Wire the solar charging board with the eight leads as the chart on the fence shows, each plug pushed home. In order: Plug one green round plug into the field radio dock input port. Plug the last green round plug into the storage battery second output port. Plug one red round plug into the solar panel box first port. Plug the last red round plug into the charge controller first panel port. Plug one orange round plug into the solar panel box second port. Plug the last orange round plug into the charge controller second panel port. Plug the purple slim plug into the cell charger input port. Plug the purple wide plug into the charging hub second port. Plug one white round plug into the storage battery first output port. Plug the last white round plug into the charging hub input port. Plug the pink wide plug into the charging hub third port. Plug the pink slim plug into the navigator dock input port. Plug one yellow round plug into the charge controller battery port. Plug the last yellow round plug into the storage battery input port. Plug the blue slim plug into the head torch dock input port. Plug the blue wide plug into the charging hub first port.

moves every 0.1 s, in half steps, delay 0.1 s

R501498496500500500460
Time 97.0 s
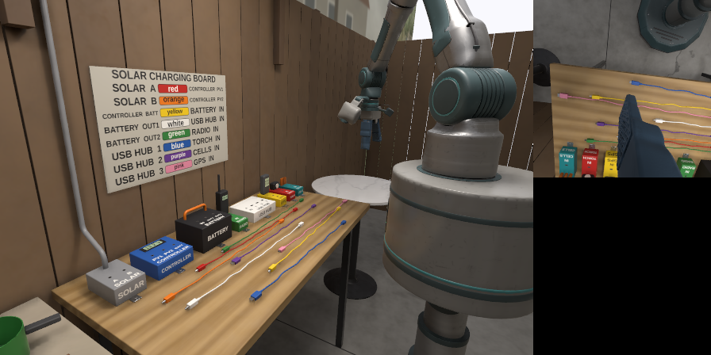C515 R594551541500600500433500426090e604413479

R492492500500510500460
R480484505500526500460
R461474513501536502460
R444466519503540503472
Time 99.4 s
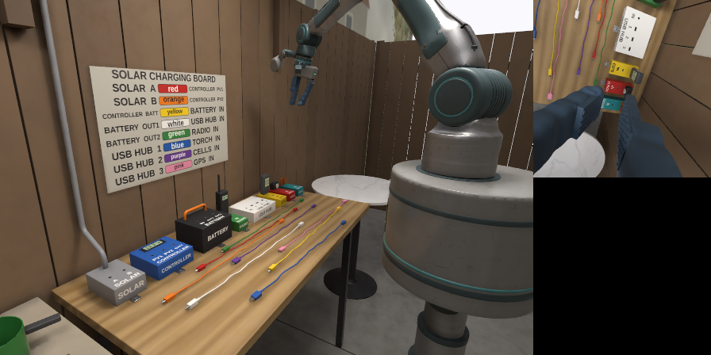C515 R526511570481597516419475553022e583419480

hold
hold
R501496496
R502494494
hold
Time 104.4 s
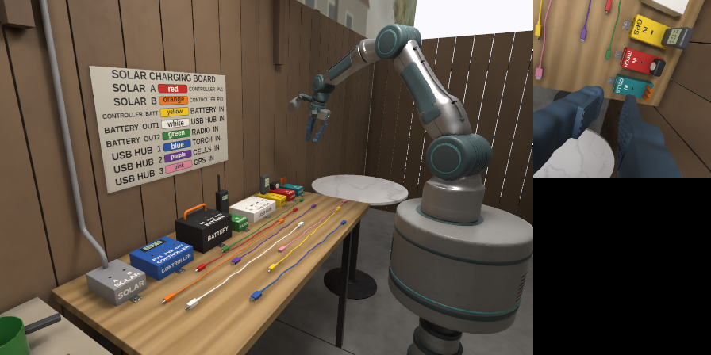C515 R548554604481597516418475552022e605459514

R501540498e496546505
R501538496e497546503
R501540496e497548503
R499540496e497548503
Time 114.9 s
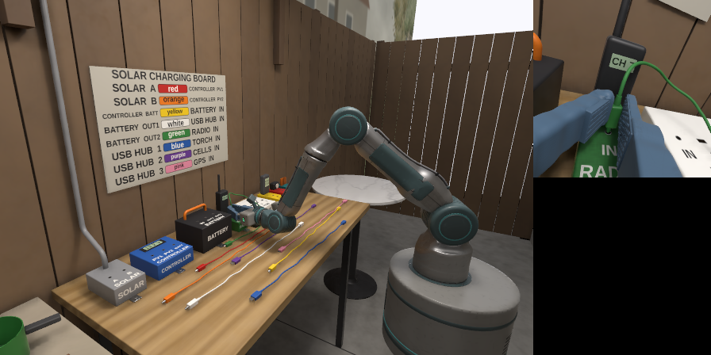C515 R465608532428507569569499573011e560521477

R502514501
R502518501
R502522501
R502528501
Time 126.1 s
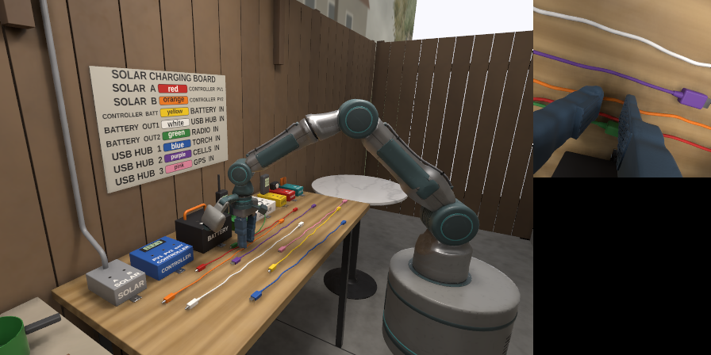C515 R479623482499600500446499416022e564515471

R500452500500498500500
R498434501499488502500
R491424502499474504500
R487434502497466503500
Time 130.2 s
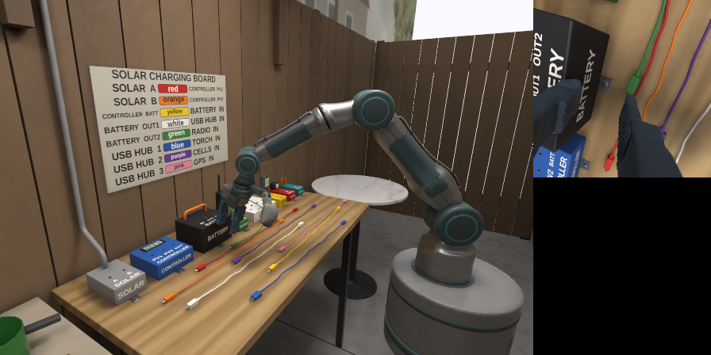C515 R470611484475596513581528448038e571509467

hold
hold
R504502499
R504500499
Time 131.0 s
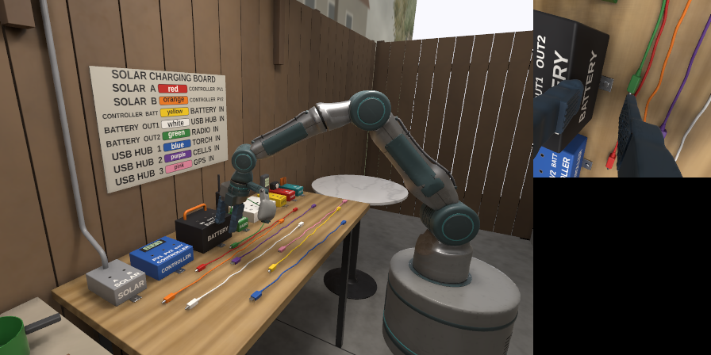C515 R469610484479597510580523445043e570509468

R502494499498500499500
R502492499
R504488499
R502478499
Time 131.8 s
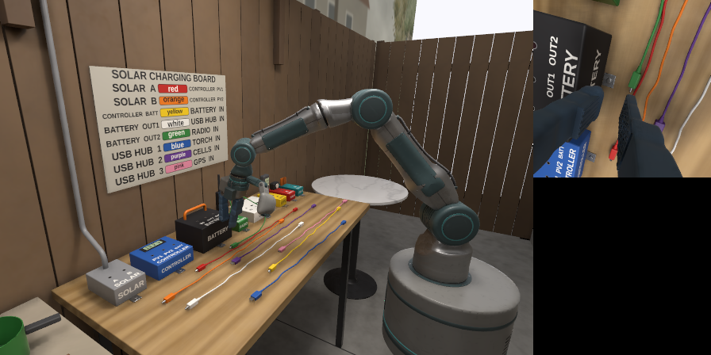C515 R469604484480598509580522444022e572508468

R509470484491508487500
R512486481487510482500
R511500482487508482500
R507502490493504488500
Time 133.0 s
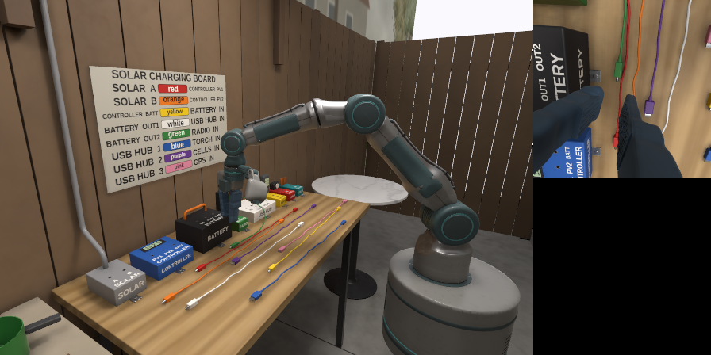C515 R471600480494600501567505425022e567512469

R501508511498536499500
R501510511498536499500
R499512510498538499500
R501510511498538499500
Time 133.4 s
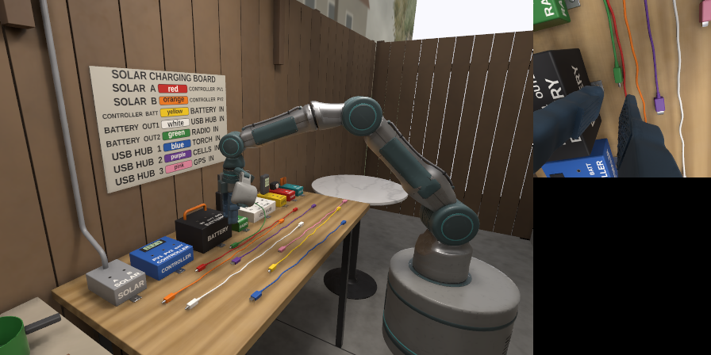C515 R470602482495600501545503411022e566514470

R501508511499536498500
R501508511499536498500
R499510510498536499500
R501512511500538500500
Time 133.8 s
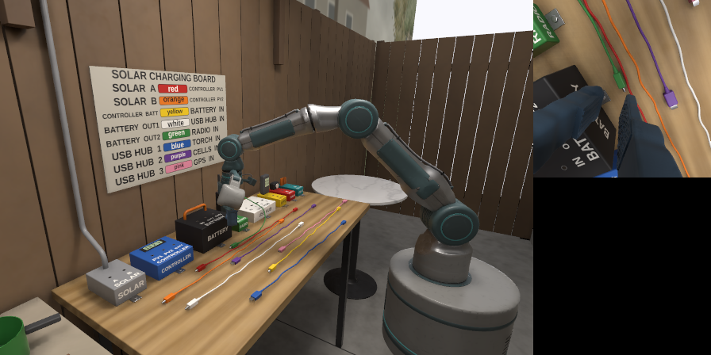C515 R470604484497600501523502403022e564515471

R501510511500538500500
R499510510500536500500
R499508510498536499500
R501510511498536499500
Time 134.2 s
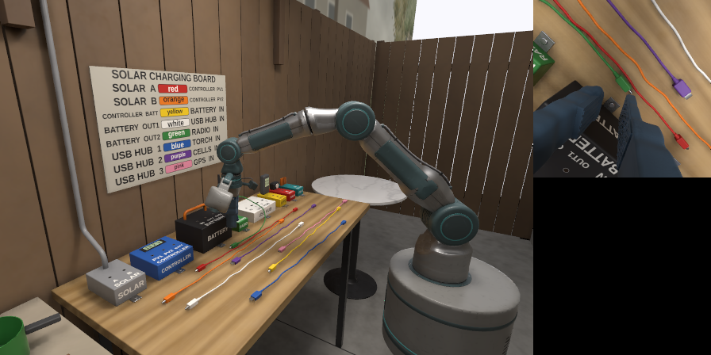C515 R469607487497600501492501400022e562517472

R501510511498538499500
R501508511501538498500
R500506508501536498500
R500506506500536500500
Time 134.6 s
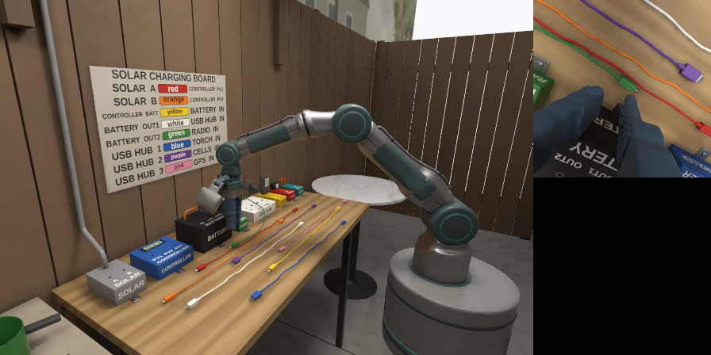C515 R469610489499600500466500406022e561519473

R500510506500534500500
R498530508500522500500
R491552508
R494560507
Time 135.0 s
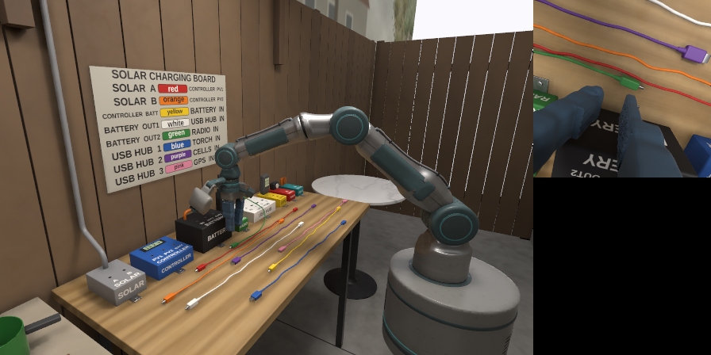C515 R468613490500600501446500416022e559521474

R498550501
R502530501
R504518499
R512506493
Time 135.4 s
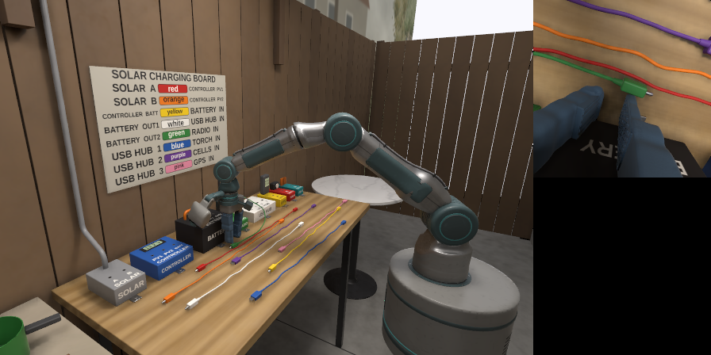C515 R467624491500600500446500416022e555525475

R525500486
R532496482
R532496482
R530498482
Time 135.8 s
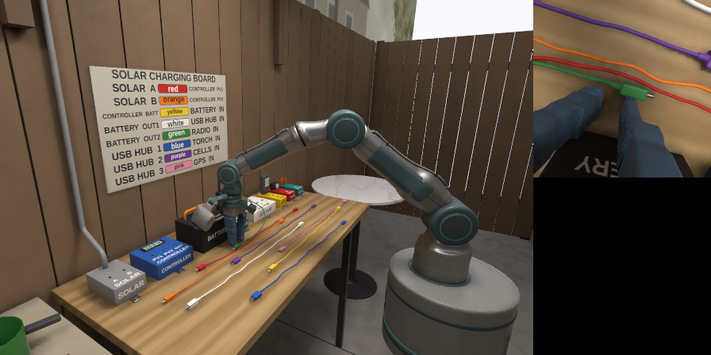C515 R471626489499600501446500416022e558522474

R530496484
R522488490
R510476495
R502462499
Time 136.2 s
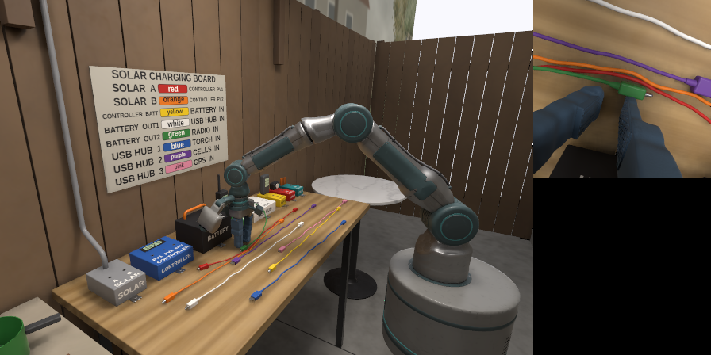C515 R476625485499600501446500416022e561518472

R502454501500498500500
R502450499498486499500
R501452498498474499500
R499464496496466499500
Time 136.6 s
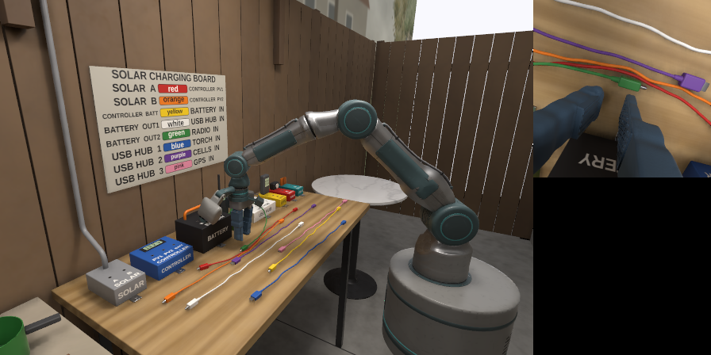C515 R476617485499600500449500414022e564515472

R500478494495462496500
R502486494495462496500
R499486496495462496500
R501484496495462496500
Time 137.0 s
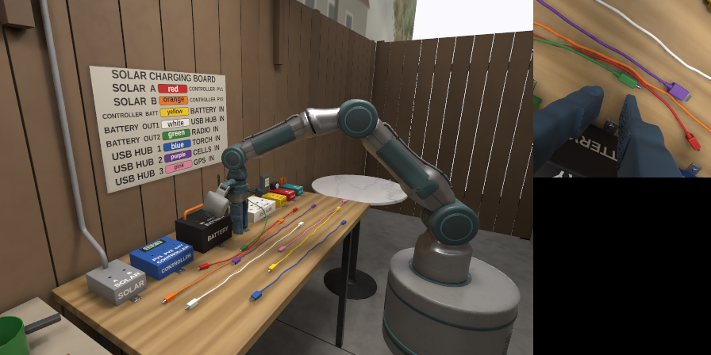C515 R475612484501600498473498404022e564515472

R500484494493462496500
R502484494493464496500
R500484494492464498500
R502484494492462498500
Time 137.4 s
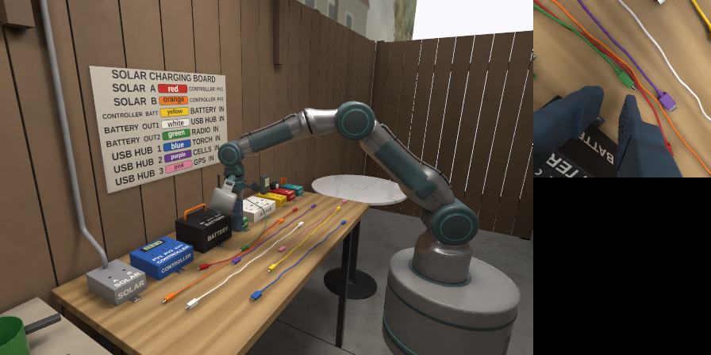C515 R475609483505600494499494400022e562517472

R500484494492462498500
R501486496492464498500
R501486496492464500500
R501484496492464500500
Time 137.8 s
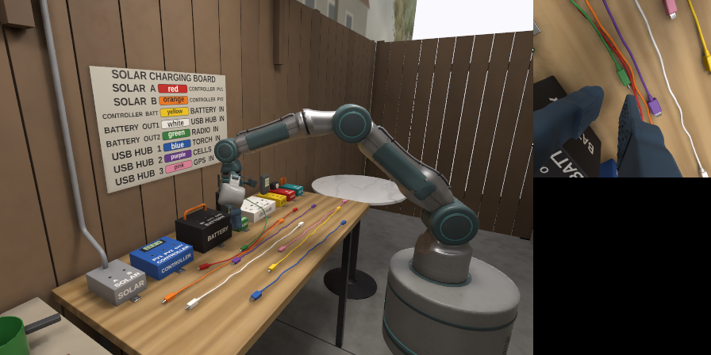C515 R474607482508599491523489403022e561519473

R502484494492462500500
R500486494492462500500
R502488494490464499500
R501488496490464499500
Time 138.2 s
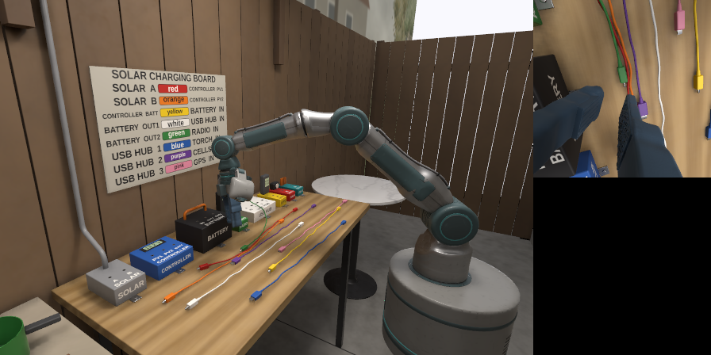C515 R474604481511599488550483415022e559521473

R501488496490464499500
R501490496489464501500
R503492497489466501500
R504494499494478500500
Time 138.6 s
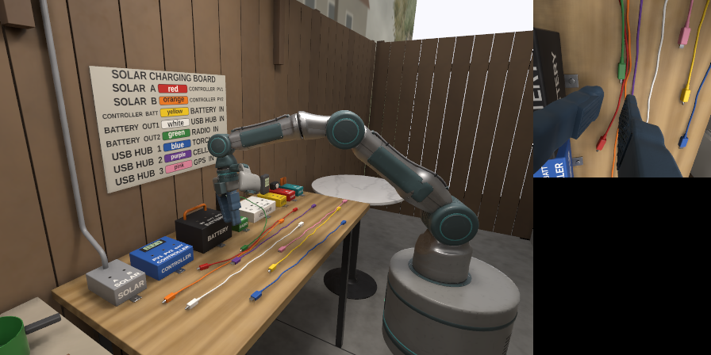C515 R474602480515597484570478432022e557524474

hold
hold
R520530502500494500500
R538562507500488500500
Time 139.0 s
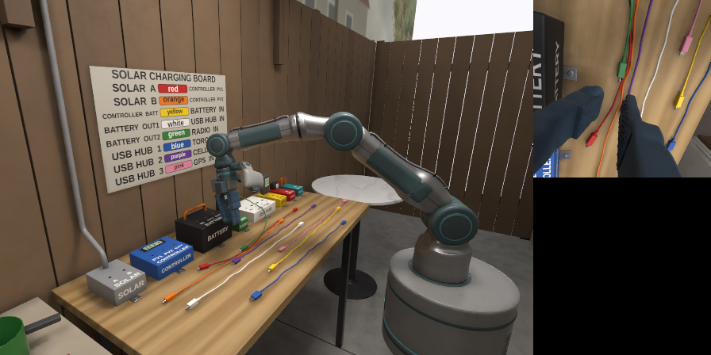C515 R474602480517597483577476440022e556525475

R547578510500486500500
R545572509500486500500
R531560507
R516546509
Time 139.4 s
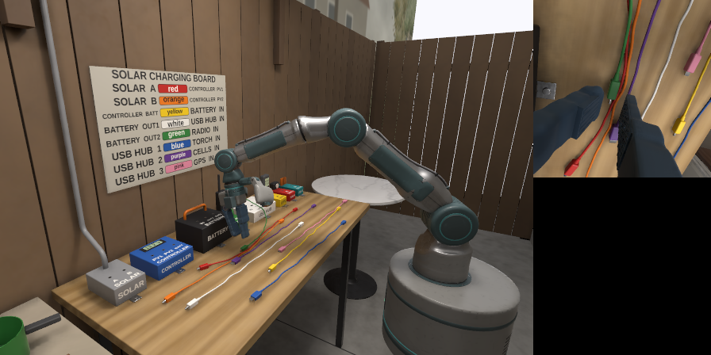C515 R480614481518597484581476447022e558522475

R507530506500500500500
R503520503
R497508503
R490502507
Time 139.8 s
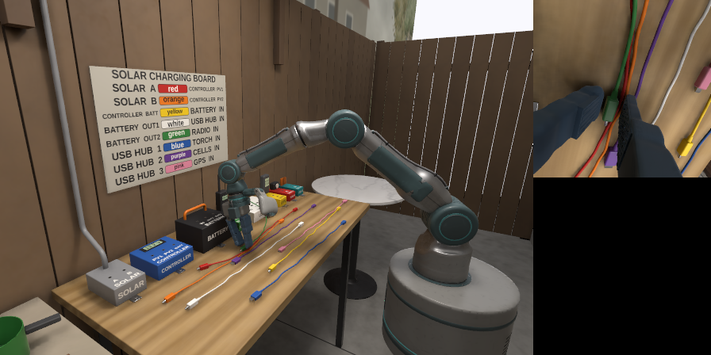C515 R483624482519597484582475449022e557523476

R487498509
R487500509
R494502507
R499504504
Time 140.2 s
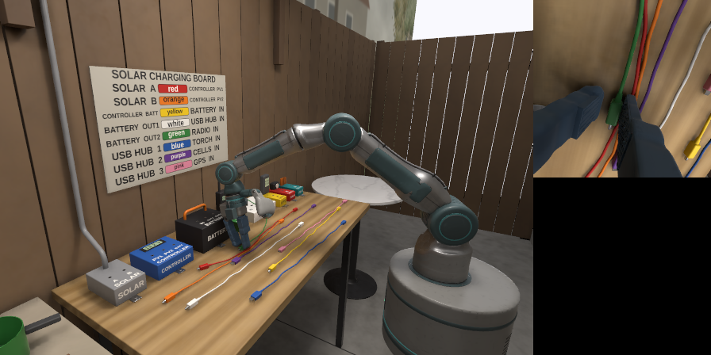C515 R481625484519597484582475449022e555526477

R502506499
R502506499
hold
R504504499
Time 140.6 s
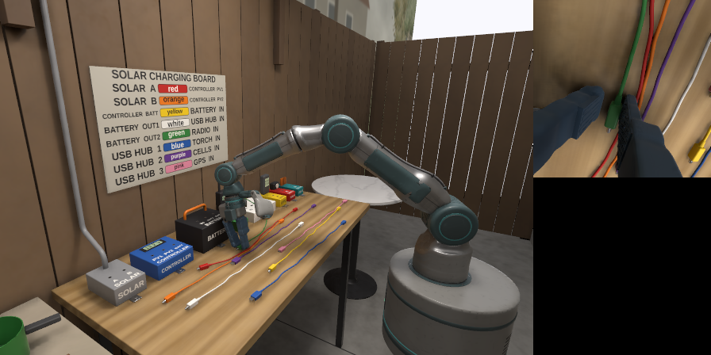C515 R480626484519597485582476449022e555527477

R504504499500500500478
hold
hold
hold
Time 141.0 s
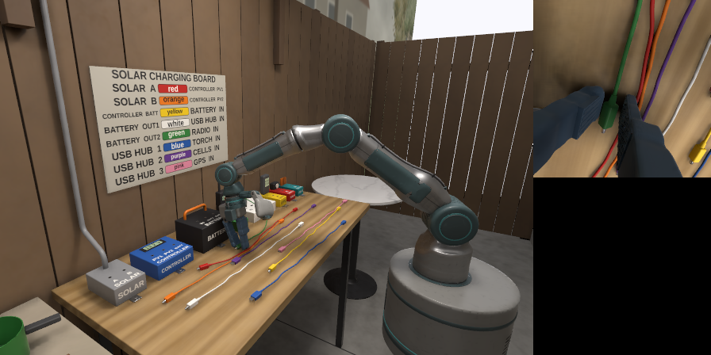C515 R480626484518597485582477449020e555527477

hold
hold
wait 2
R504486499
R507468498
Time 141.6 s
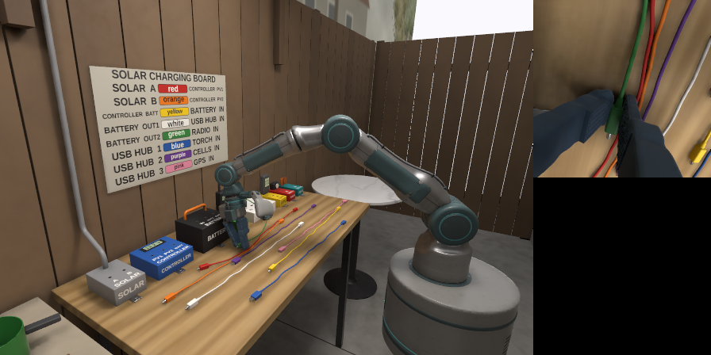C515 R480627484519597485582476449012e555527477

R512444495
R515432492502498501500
R509436496513494506500
R501450504524490509500
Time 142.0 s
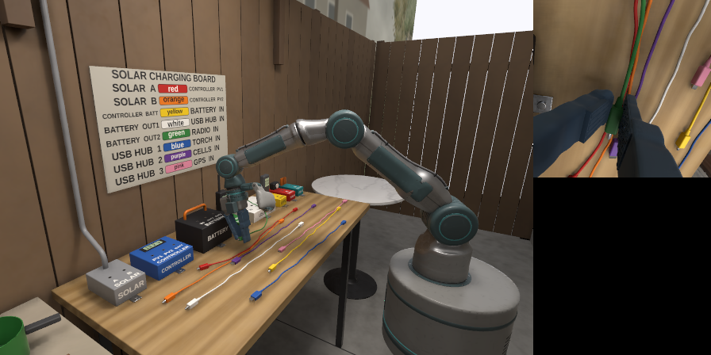C515 R482620484519597485582476449012e558522476

R495464511532488513500
R492474514535486515500
R489478516535486515500
R487480515535484515500
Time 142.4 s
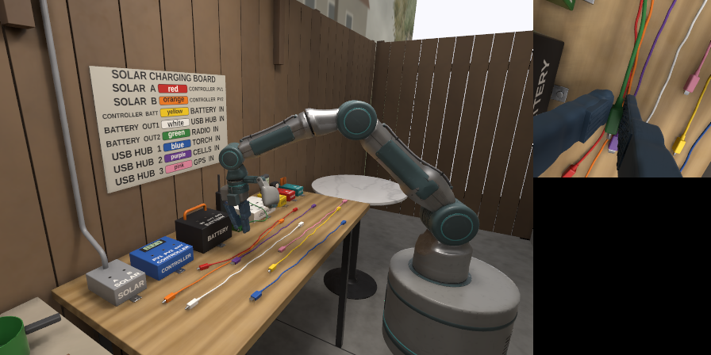C515 R481610485511599506588493453012e564515470

R487482515533482514500
R487480517533482514500
R487482517532482513500
R485482516532480513500
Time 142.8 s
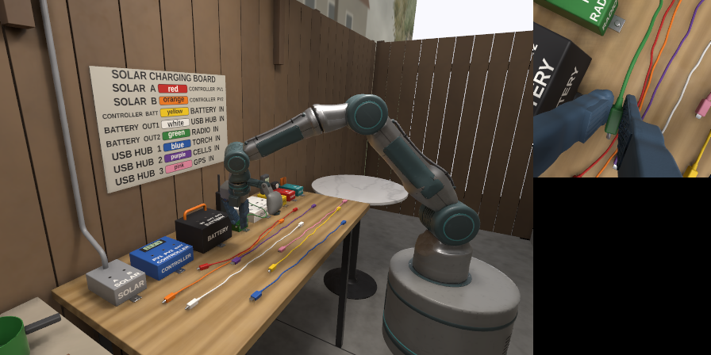C515 R478607488501596527592509462012e567511464

R485482516532478513500
R485478516532478511500
R484476518530476511500
R482478518530476511500
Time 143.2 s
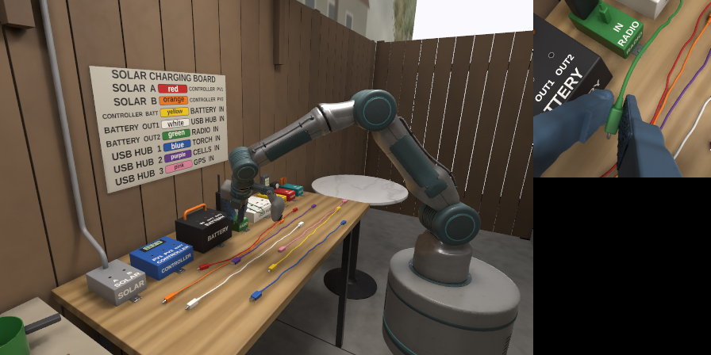C515 R474603491486586549595526482012e571509460

R482478518530476511500
R483476516531476509500
R480476517531474509500
R480476517531474507500
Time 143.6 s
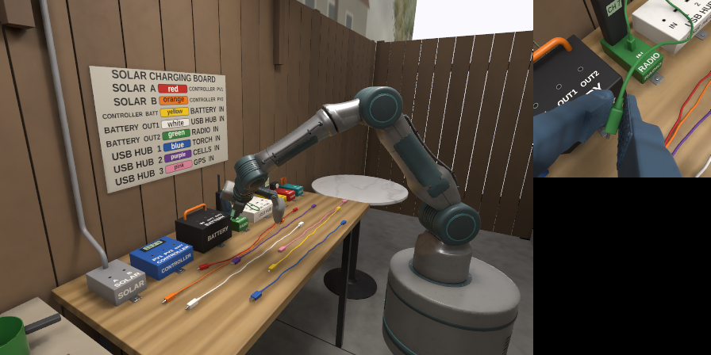C515 R470599495471572563594533505012e573507458

R480476517531476507500
R480474517531476507500
R480472517532476505500
R480472517532478505500
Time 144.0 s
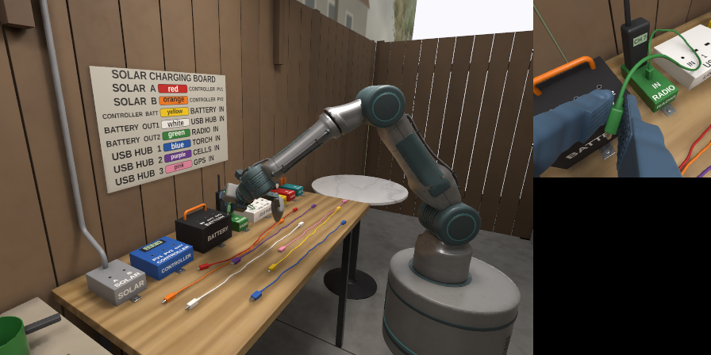C515 R466595499456556570590533529012e574506457

R480472517534480506500
R480474517534480506500
R481474515534478506500
R481472515533478508500
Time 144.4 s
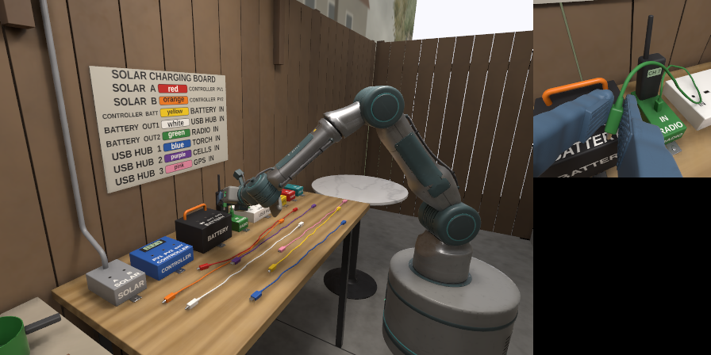C515 R462591502445541573584527547011e573507458

R482472513533480510500
R482472513535480510500
R482474513534480512500
R482476513532478513500
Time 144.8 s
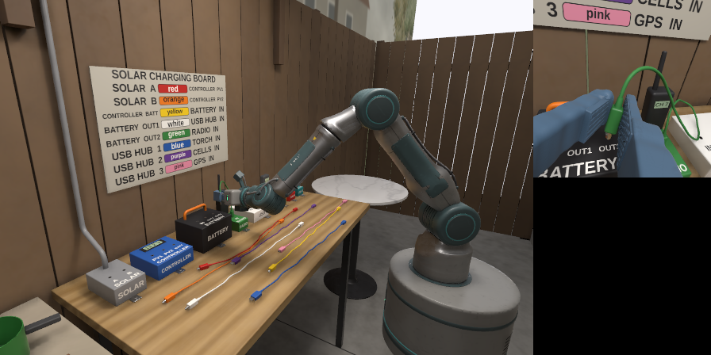C515 R457586505432518571573516566011e571508460

R480484513530476513500
R480498513528476512500
R478536512523480507500
R478564512516484501500
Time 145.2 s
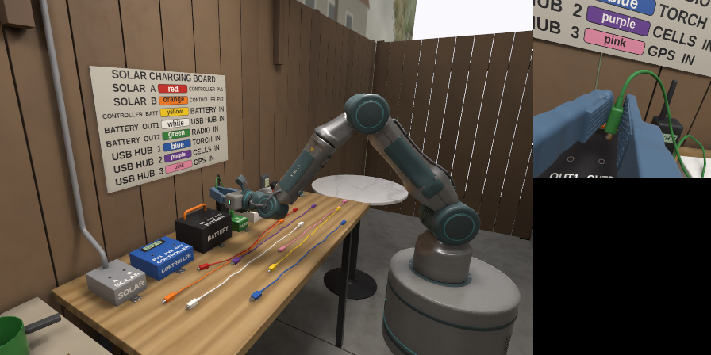C515 R453583508422501562562507578011e567512465

R485552508509490498500
R497518503
hold
hold
